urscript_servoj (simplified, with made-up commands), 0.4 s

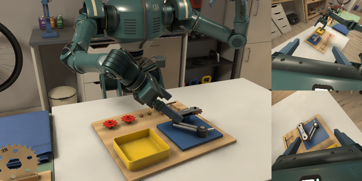R joints 69 22 -47 53 -85 80 -57, 633 -98 943, 10 74 -67, 98 -20 -8, 110. L joints 48 51 16 126 -77 99 -1, 368 252 1198, 56 -69 -46, -81 -58 -11, 110. Torso joints 347. Base. Camera 1187 -393 1271, -87 29 -41, 32 95 -1
right: servoj([1.1960, 0.3838, -0.8201, 0.9198, -1.4778, 1.3953, -0.9913])
right: rq_move(0)
left: servoj([0.8327, 0.8975, 0.2859, 2.1948, -1.3507, 1.7249, -0.0163])
left: rq_move(0)
set_torso([0.347])
set_base([0.000, 0.000, 0.0000])

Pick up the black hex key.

right: servoj([1.2901, 0.3134, -0.9584, 0.7791, -1.4757, 1.3808, -1.1127])
left: servoj([0.8345, 0.8978, 0.2847, 2.1932, -1.3499, 1.7249, -0.0163])
